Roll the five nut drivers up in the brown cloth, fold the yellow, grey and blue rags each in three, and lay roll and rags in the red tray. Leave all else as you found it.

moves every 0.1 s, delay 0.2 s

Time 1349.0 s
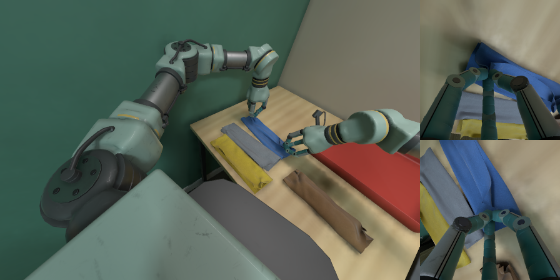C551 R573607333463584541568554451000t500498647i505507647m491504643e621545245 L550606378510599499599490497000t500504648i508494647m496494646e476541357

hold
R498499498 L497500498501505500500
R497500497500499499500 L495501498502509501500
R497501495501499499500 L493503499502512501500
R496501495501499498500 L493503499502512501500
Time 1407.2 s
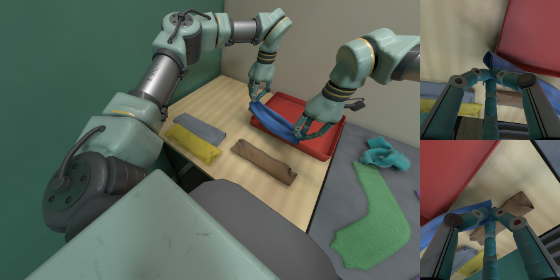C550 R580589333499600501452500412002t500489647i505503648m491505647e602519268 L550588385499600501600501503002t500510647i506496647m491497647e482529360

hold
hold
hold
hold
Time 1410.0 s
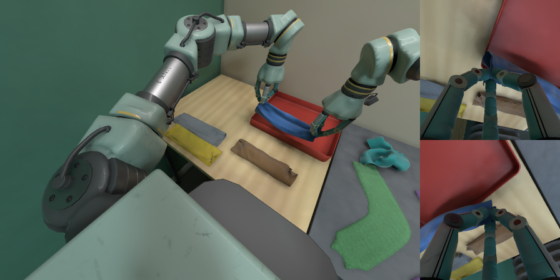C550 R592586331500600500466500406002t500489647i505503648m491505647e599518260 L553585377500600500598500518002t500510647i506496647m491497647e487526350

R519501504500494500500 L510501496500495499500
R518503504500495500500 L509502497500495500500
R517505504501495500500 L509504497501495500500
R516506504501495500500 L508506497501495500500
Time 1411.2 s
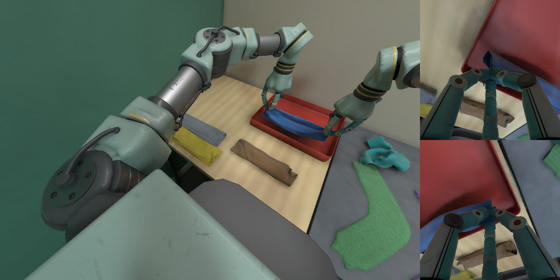C550 R609593337500600500483500402002t500489647i504503648m491505647e596527266 L563593376500600500594500535002t500510647i506496647m491497647e497531347

R501510499 L500510498
R500510498 L499510498
R500510497 L499510498
R499511497 L499510499
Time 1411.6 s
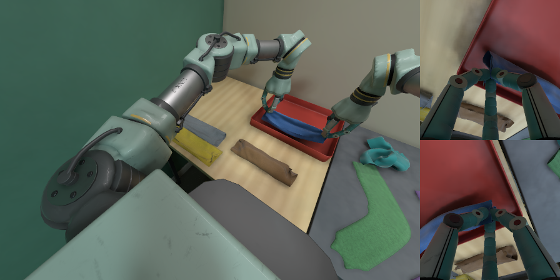C550 R610597337500600500484500401002t500489647i504503648m491505647e596530268 L563597376500600500593500536002t500510647i506496647m491497647e498533347

R499510498 L499510499
R499510498 L499510498
R499509498 L499509498
R499507497 L499507498
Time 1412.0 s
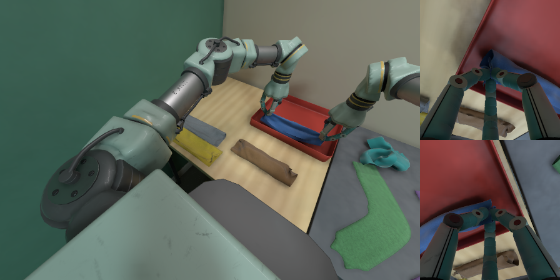C550 R610601337500600500483500401002t500489647i504503648m491505647e597533268 L563601376500600500593500536002t500510647i506496647m491497647e498536348

R499505497 L499504499
R499502498 L500502498
hold
hold
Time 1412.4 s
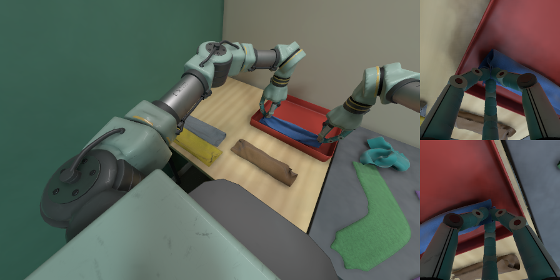C550 R610604337500600500483500401002t500489647i504503648m491505647e597535268 L563604376500600500593500536002t500510647i506496647m491497647e498538348

hold
hold
hold
L498499498
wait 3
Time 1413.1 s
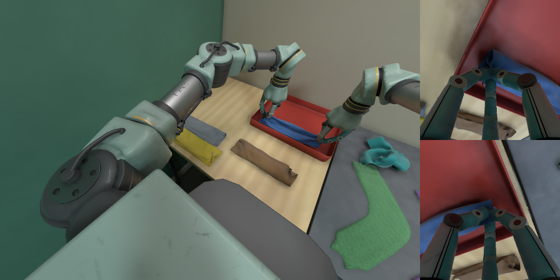C550 R610604337500600500483500401002t500489647i504503648m491505647e597535268 L563604376500600500593500536002t500510647i506496647m491497647e498538348

R499501497499500499500 L499500498502499501500
R499503497498500497500 L499502498503499502500
R499505497498500496500 L499504497504500503500
R498505498498500495500 L500505497504501504500
R498505498497500495500 L500505497504501505500
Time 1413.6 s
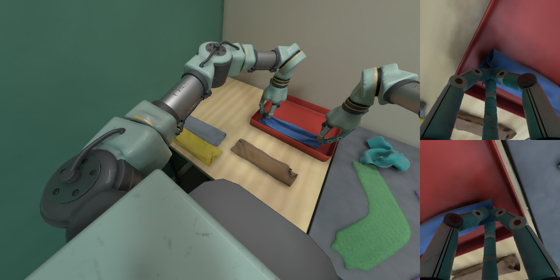C550 R610605337501600499483499401002t500489647i504503648m491505647e596535268 L563605376499600502593501536002t500510647i506496647m491497647e498538348

R497505498497500494500 L500505497504500505500
R498505498497500494500 L499505498505500504500
R498505498497500495500 L499505498505500504500
R498505498497500495500 L499505498505500504500
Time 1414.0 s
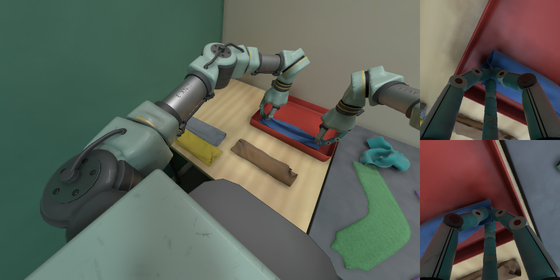C550 R609607337508600495483497401002t500489647i504503648m491505647e594536270 L563607375493600506593504536002t500510647i506496647m491497647e501538347

R498505497497500495500 L500505497504500504500
R498505497497500495500 L500505497504500504500
R498505497497500495500 L500505497504500504500
R499505497497501495500 L499504498504500504500
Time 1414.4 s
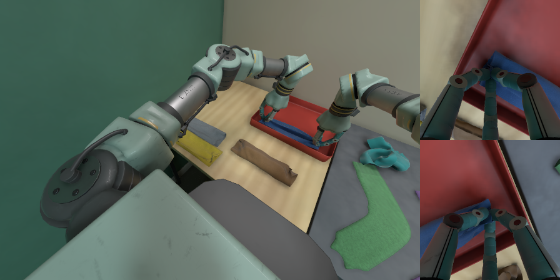C550 R609609337514599492483494402002t500489647i504503648m491505647e591537273 L563609375488599512593506536002t500510647i506496647m491497647e504539345

R499504498498500496500 L499504498504500503500
R499502498499500497500
L499500498501500501500
R499501497
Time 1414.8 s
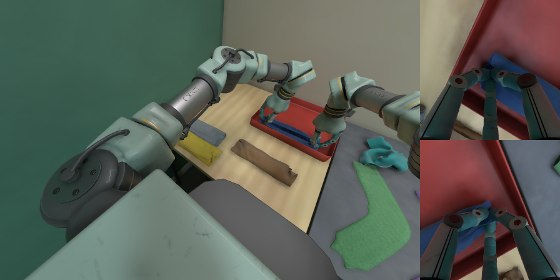C550 R609611337520597488482491402002t500489647i504503648m491505647e588539275 L563611375484597517593509536002t500510647i506496647m491497647e506540344

hold
hold
Rt500516492i481488486m518490488 Lt500487493m518509488
R500501497t500508495i490494491m510494492 Lt500495496i491506493m510504493
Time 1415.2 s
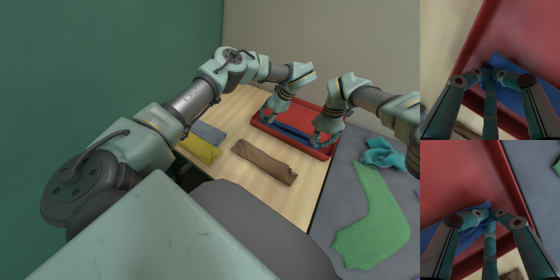C550 R609611337521597488482492402002t500489647i504503648m491505647e587539275 L563611375483597518593510536002t500510647i506496647m491497647e507540343

Rt500493499i508504497m495503498 L499499500t500509499i507496498m495495498
Rt500482499i520511498m484509499 Lt500518500i518490500m484489500
R500500497t500480500i522512499m482510500 L499499499t500520501i521488500m482488500
Rt500481501m482510501 Lt500515501i516491501m486491501
Rt500487501i508505501m485508502 Lt500510501i507496501m491495501
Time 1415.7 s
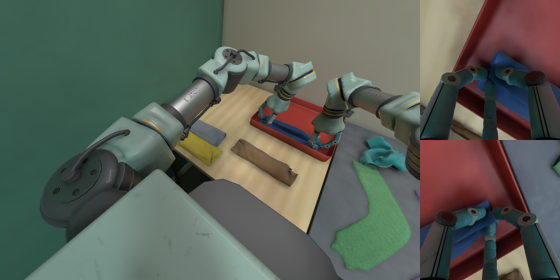C550 R609612337521597488482491402020t500480646i514508646m485509645e588539275 L563612375483597517593510536022t500521646i515491646m484491646e507540343

Rm488506502 Lt500506501i503498501m494497501
Rt500497500i501501501m494503501 Li503498501
R500501497t500508498i494497498m506496499 Li501500500m498499500
R501501497t500514497i488493495m514491496 L498500500t500497499i496503499m505503499
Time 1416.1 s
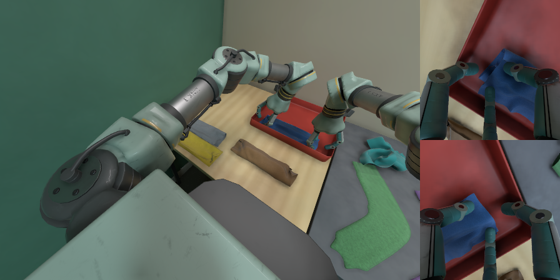C550 R609611337521597488482491402047t500464646i524514646m473516645e588539275 L563611375483597518593510536044t500532646i524486646m474485646e507540344

R501500497t500516496i486492494m516490495 Lt500492498i491505497m510506497
R501499497i489493495m512493496 L498499500t500489497i488507495m514508495
Rt500504499i496498499m504497499 Li491505496m510506496
R500497497t500498502i504502503m496502503 L498497499t500497500i497502500m504502500
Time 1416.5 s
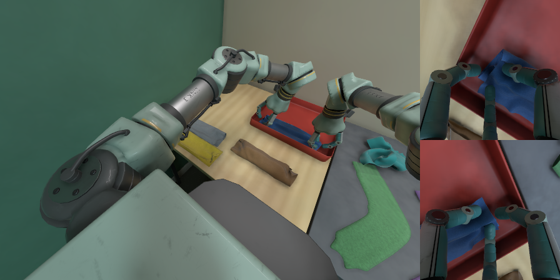C550 R609612337521597487482491402019t500479643i513507641m485508642e588539275 L563612376483597518593510536033t500527645i519489644m479488645e507540344

R500497497t500495503i507504505m493504505 Li501499502m498499502
Rt500497503m495503504 L498498500t500502502i503498503m497498503
R500498496i502501502 Lm497498502
Ri501501501 L498498500t500507502i512494503m490494503
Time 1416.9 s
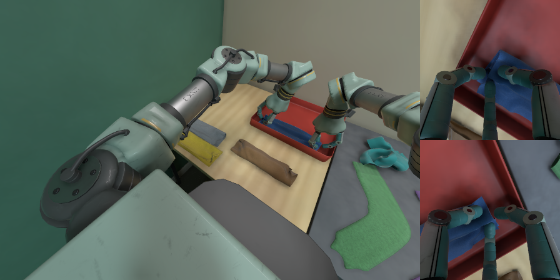C550 R610611336521597488482491402023t500478645i515509644m483509644e588539275 L562611376483597517593510536021t500522644i514492643m485491644e506539344

R501498497 L498498499i511494502
hold
R500498497m499501501 L498498499t500503501i506496501
L497499500t500501500i506496501m498499500
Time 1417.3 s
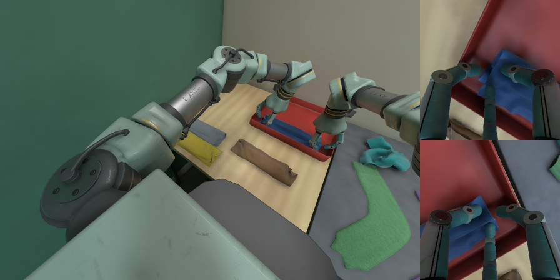C550 R610611336521597488482491402025t500477646i516510645m482510645e589538274 L562611376483597517593510536037t500528646i522488646m477487646e506539344

Ri502501501 Li506496501
R500499497i502501501 Li507496501
hold
Li507496502
Li507496502
Li507496502
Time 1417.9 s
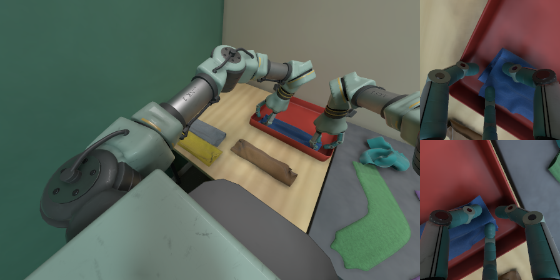C550 R614615343521597488483491402025t500477646i515509645m481511646e593542281 L566615382483597518592510537042t500530646i524486646m474485647e510543350

Li507496502
hold
Li506496501
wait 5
R499496498 L498497500t500497500i501499501m502501500
R499493499t500503500i499499500m503498499 L498494500t500497499i497502499m504502499
R498489499t500506498i495497498m507496497 L499490499t500492498i490506497m510506497
R497488499t500505498i495497498m506497497 L499488498t500488495i484510493m516509493
R496487498500501501500t500498501i505503502m497502501 L500487497t500489496i486508494
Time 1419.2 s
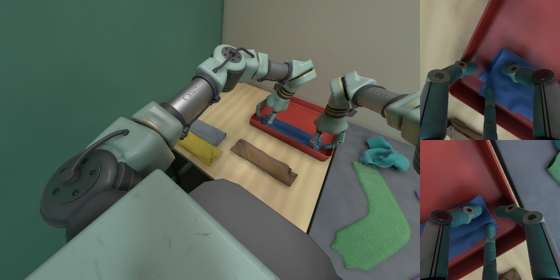C550 R614614343521597488483491402025t500478646i516509645m482511646e593542281 L566614383483597518592510537041t500528646i525485647m476486646e510543350

R496488498501501502500 L499487497499501499500t500505503i506496503m494496503
R494486498502502503500 L498487497498502499500t500510504
R493485498503503503500 L497486497498502498500
R490484498504504504500i501501500 L496484497497503498500
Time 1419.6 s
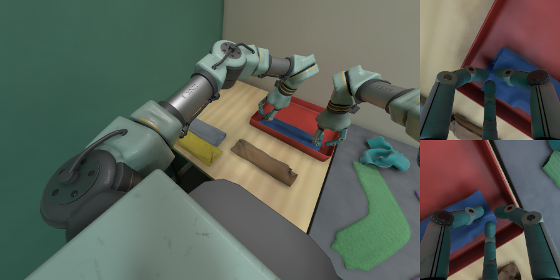C550 R609606336520597488481491402023t500479646i516509646m483510645e588535274 L562606376483597517593510536015t500518643i512493642m488493641e505536344

R489483498504504506500 L494483497497503497500
R489483498505504506500 L493483498496503497500m499500500
R489484498505504506500 L493484498496503498500
R490485498504504505500 L494485498497503498500
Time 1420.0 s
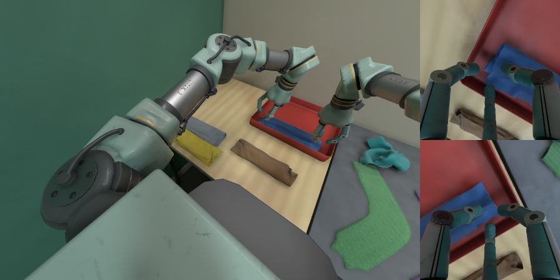C550 R606601337515599491478494403028t500478647i519511647m481511646e591531272 L561601375486598514594508533038t500527646i523486647m477486647e502533345

R492488497503503505500 L495487497497503498500
R495492497502502503500 L497492498
hold
hold
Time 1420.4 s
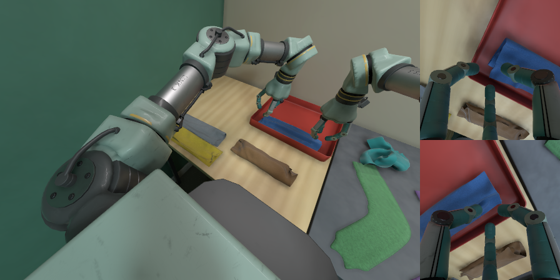C550 R602596337508600496474498404028t500478647i519511647m481511646e593527269 L559596375490599511596507529038t500527646i523486647m477487647e498530347

hold
B500500501
B500500510
B500500527
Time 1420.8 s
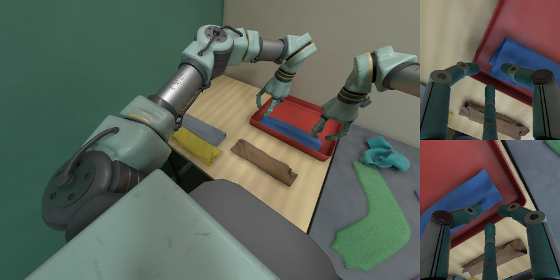C550 R602595337506600497473498404028t500478647i519511647m481511646e594527268 L559596375490599510596507528038t500527646i523486647m477487647e497530347

B500500546
R497499499500500500500 B500500559
B500500564
B500500561
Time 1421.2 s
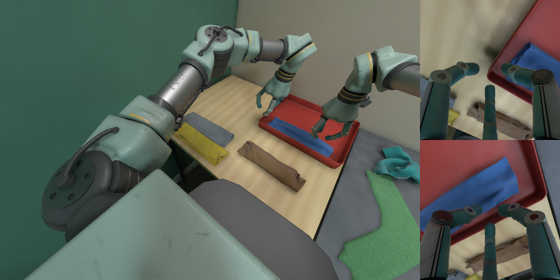C550 R599595339506600497475498403028t500478647i519511647m481511646e594527268 L555596376490599510595507530038t500527646i523486647m477487647e497530347

R500498498 B500500551
B500500535
hold
hold
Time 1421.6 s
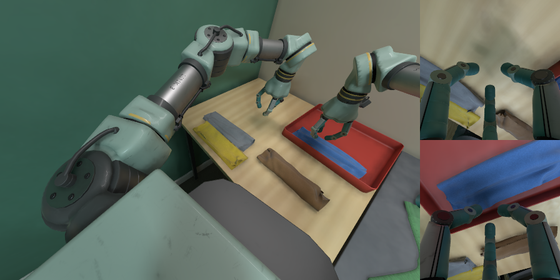C551 R603598340506600497476498403028t500478647i519511647m481511646e598530270 L559599377490599509595506531038t500527646i523486647m477487647e500533347

hold
hold
hold
Rt500499500i501500500m499500500 Lt500501500i501500500m499499500
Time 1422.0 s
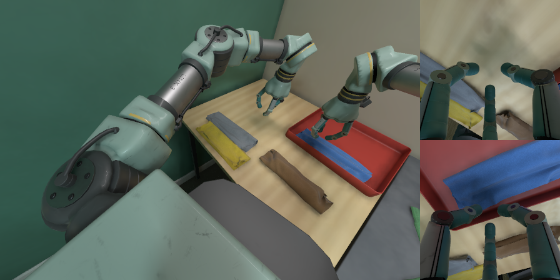C551 R605598339506600497475498403028t500478647i519511647m481511646e598530270 L561599376490599510595507530038t500527646i523486647m477487647e500533347

R494499498t500491500i508504500m492504500 L495498500t500505500i504498500m495497500
R489498498500501500500 L490498501500501500500
R480498498501502501500 L481499504500502500500m497498500
R473498499i503502500 L475499507501503500500t500501500i502499500
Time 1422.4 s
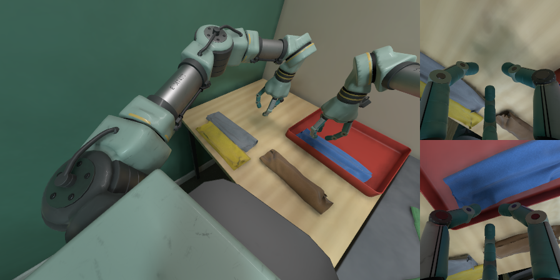C551 R604599339506600497475498403036t500473647i522513647m478513646e598530270 L560599376490599510595507530043t500530646i525485647m475485647e499533347

R467499499501502501500 L470499509501503500500
R465499499501502501500 L469498509501503501500
R465498499501503501500 L468499509500503501500
R466498498501503502500 L468499509500503501500
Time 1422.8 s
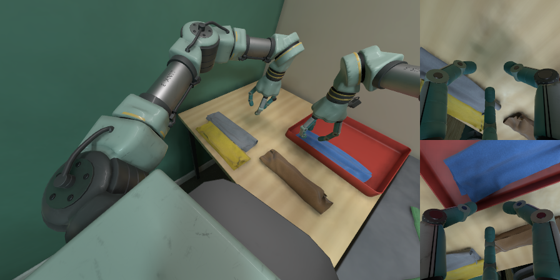C551 R594598339505600497472499404046t500469647i527515647m473515646e597528270 L551599379490599511596506527048t500532646i528484647m473484647e491532350

R465498499 L468499509500503501500
R465498498501502502500 L468498509501503501500
R465498499501503501500 L469498509501503501500
R466498499501503501500 L469499509501503500500
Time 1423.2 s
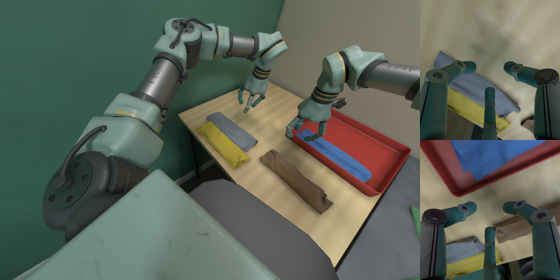C551 R581598339503600498469499405046t500469647i527515647m473515646e595527271 L540599383490599511597507523048t500532646i528484647m473484647e480531353

R465499499501503501500 L469499509500503500500
R466499499500502502500 L468499509500503501500
R466499498500502502500 L468499509500503501500
R466499498501502502500 L469500508501503501500
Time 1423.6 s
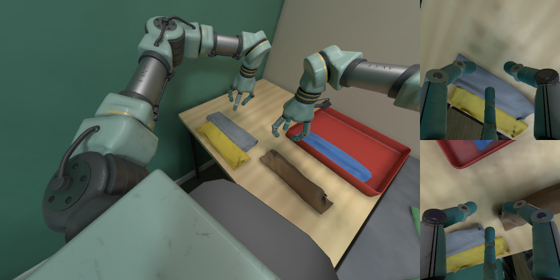C551 R569598339502600499466500406046t500469647i527515647m473515646e591526273 L528599387490599512598507519048t500532646i528484647m473484647e470530355

R468502498501502501500 L471501507501503500500
R472504498501502501500 L474503504
R476506498 L477505502
R480507498 L480507500500501501500
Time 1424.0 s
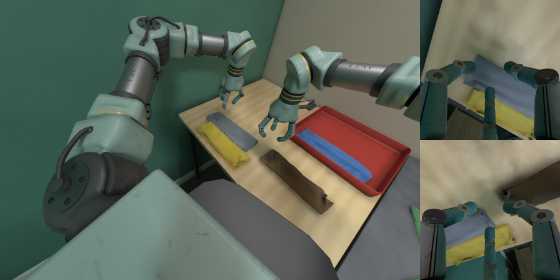C551 R557599339501600500463500407046t500469647i527515647m473515646e587526275 L517600390490599514598508515048t500532646i528484647m473484647e460530355

R482509498 L481508499
R483510498 L482509498
R484511497 L482510497
R484511497 L482510497
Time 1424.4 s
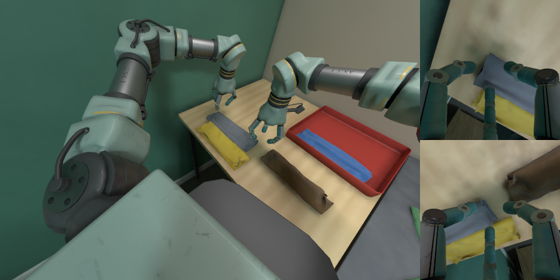C551 R550602338500600500463500407046t500469647i527515647m473515646e584528278 L510603390490599514599509514048t500532646i528484647m473484647e453532355

R486510497 L485509497
R489507498 L488507497
R493504498 L493503497
hold
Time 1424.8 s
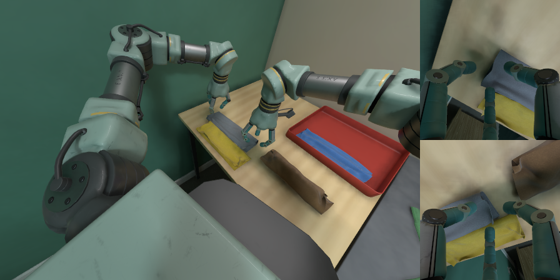C551 R544606338500600500463500407046t500469647i527515647m473515646e582531280 L504607390489599514599509514048t500532646i528484647m473484647e447534354

hold
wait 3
L501498499
hold
L501498499
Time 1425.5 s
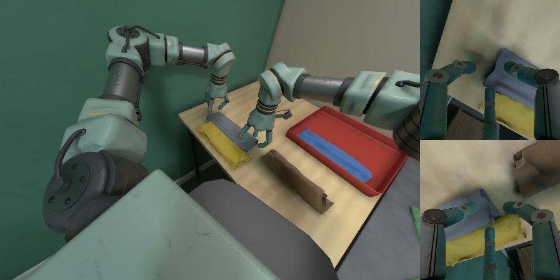C551 R543607338500600500463500407046t500469647i527515647m473515646e581531280 L503608389489598514599509514048t500532646i528484647m473484647e445535354

L500498499
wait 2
R501500499 L500500499
R501503499 L500502499
R501505499 L500504498
R500506499 L500505498
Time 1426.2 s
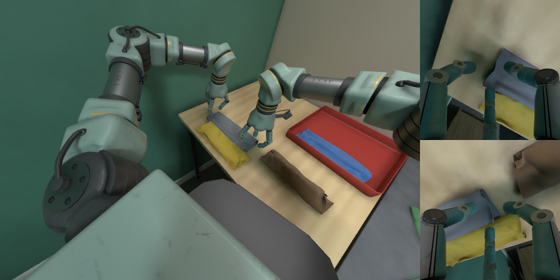C551 R543607338500600500463500407046t500469647i527515647m473515646e581531280 L503608389489598514599509514048t500532646i528484647m473484647e446535354

R501506499 L500505498
R501507499 L500505498
R501507499 L500505498
R501507499 L500505498
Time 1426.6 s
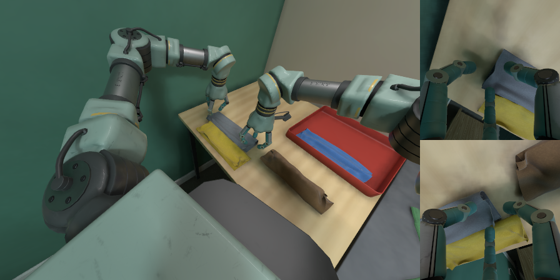C551 R543610338500600500463500407046t500469647i527515647m473515646e581533281 L503610389489598514599509514048t500532646i528484647m473484647e446536355

R501506499 L500505499
R501506499 L500505499
R501506499 L500505498
R501507498 L500505498
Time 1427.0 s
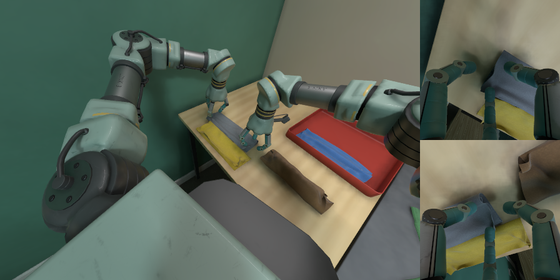C551 R544613338500600500463500407046t500469647i527515647m473515646e581535281 L503612389489598514599509514048t500532646i528484647m473484647e446537355

R501506498 L500504498
R500504498 L499503499
hold
R500501498
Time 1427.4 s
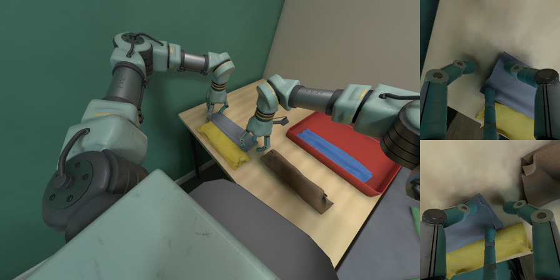C551 R544615338500600500463500407046t500469647i527515647m473515646e581537281 L503615389489598514599509514048t500532646i528484647m473484647e446538355

L500499498
Lm499500500
hold
hold
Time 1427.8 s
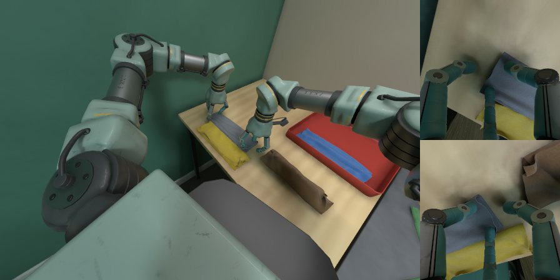C551 R544616339500600500463500407046t500469647i527515647m473515646e581537281 L503615389489599514599509514048t500532646i528484647m473484647e446539355

R500499499t500505500i495497500m504498500 Lt500495500i495503500m504502500
L501499498
R499499500t500505500 L501499497t500495500i495503500m504502500
Rt500505500i495497500m504498500 L502499497t500495500i495503500m504503500
R499499500t500505500i495497500m504498500 L501499497t500495500i495503500m504503500
R499499500t500505500 L501499497t500495500i495503500
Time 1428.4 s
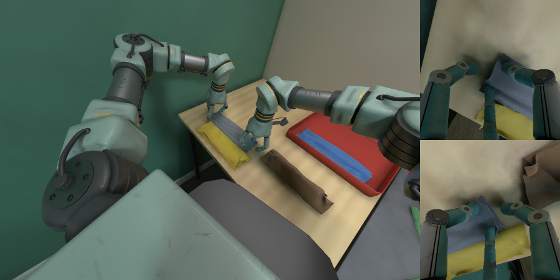C551 R544616339500600500463500407037t500473647i523513647m476513646e581537282 L503615389489599514599509514039t500528647i523486647m476486646e446539355

R499499500t500505500i495497500m504498500 L501499497t500495500i495503500m504503500
R499499500t500505500i495497500m504498500 L501499497t500495500i495503499m504503500
R499499500t500505500i495497500m504498500 Lt500495500i495503499
Rt500505500i495497500m504498500 L501499497t500495500i495503500m504503500
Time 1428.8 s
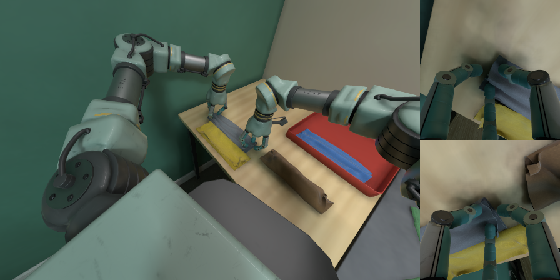C551 R543616339500600500463500407027t500478647i518510647m480512646e580538282 L504616388489599514599509514028t500522647i518490647m480488646e446539355

R498499499t500506500i495497500m504498500 Lt500495500m504503500
R498499500t500506500i495497500m504497500 L501499497t500495500i496502500m504503500
Rt500506500i495497500m504497500 L501499497t500495500i495503500m504503500
R499500500t500506499i495497499m504497500 Lt500494500i495503500m504503500
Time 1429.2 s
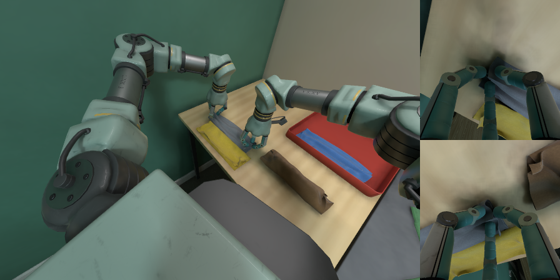C551 R543616340500600500463500407016t500484647i512507647m484509647e579538282 L504616388489599514599509514017t500517647i513493647m485491647e446539355

Rt500506499i494497499m505497500 L501500498t500494500i495503500m504503500
R499500500t500506499i494497499 L501500498t500494499i495503499m505503499
Rt500506499m506497499 L501500498t500498499i494504499m506504499
Rt500501499i494496499m506496499 Li494504499m506504499
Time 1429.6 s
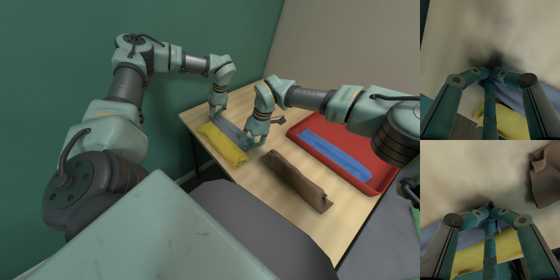C551 R542616340500600500463500407006t500490647i508504647m488507647e579538283 L504616387489598514599509514008t500512648i509495648m488493647e447539355

Ri498498499m507496499 Li493505499m506504499
Rt500506497i494495496m506496496 Lt500497498i496503497m503502498
Rt500511495i487493491m512493492 Lt500491496i489506493m509506494
Rt500516492i481490487m518490488 Lt500486493i483510488m515509490
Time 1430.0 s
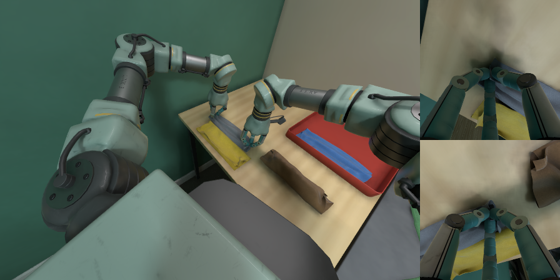C551 R542616341500600500463500407003t500490647i506503649m489506648e578538283 L505616387489598514599509514004t500512648i506496649m491494648e447539356

Rt500516492i481489487m519489488 Lt500484492i480512486m519511488
Lm518511488
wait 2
R501498499 L500497499
R501496499 L500495499
R501493499 L500493499
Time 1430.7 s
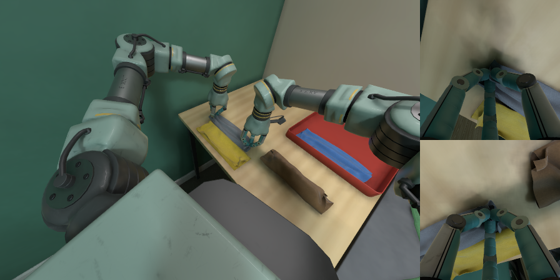C551 R542616341500600500463500407001t500492647i505504648m490506648e578538283 L505616387489599514599509514002t500510647i505496648m492495647e447539356

R501492499 L501492499
R501491499 L501490499
R501491499 L501490499
R501491499 L501490499
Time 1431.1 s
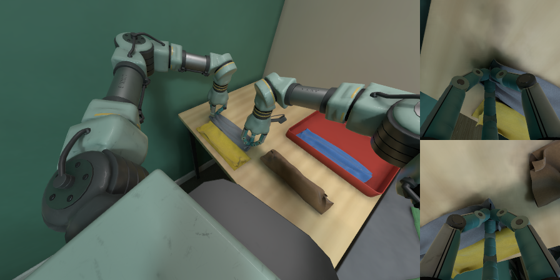C551 R542614341500600500463500407001t500493647i505504648m490506648e578537282 L505614387489599513599509514002t500510647i505496648m492495647e447538355

R501491499 L501491498
R500491499 L501491498
R500491500 L501491499
R500491499 L501491499
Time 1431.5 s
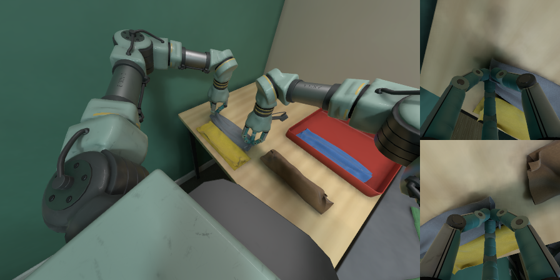C551 R543612341500600500463500407001t500493647i505504648m490506648e578535282 L505611387489598514599509514002t500510647i505496648m492495647e447536355

R500491499 L501491499
R501492499 L501492499
R501494499 L501493499
R501496499
